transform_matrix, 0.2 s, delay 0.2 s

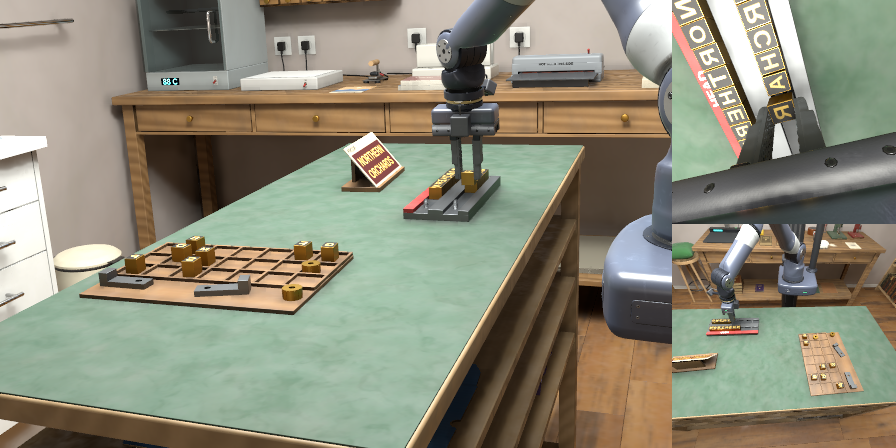R 486 -339 917, 0 -10 -100, -100 -8 1, 23. Base. Camera 13 1096 1243, 45 -86 -26, -89 -45 -6
matrix: 0.081 -0.997 -0.003 0.486 -0.992 -0.080 -0.098 -0.339 0.097 0.011 -0.995 0.917; gripper: 0.023
base: 0.000 0.000 0.000

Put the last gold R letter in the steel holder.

matrix: 0.080 -0.997 -0.003 0.485 -0.992 -0.080 -0.099 -0.341 0.098 0.011 -0.995 0.902; gripper: 0.000
